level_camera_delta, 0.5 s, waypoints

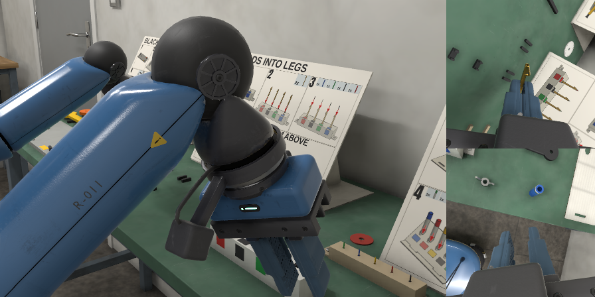R 75 257 410, 40 90 17, 83 -28 -48, 22. L -155 294 1018, 23 76 60, 33 -64 69, 4. Base. Camera 416, 0 30 95, 100 0 0

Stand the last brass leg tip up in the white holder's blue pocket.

R500500500 L586492407538544521496
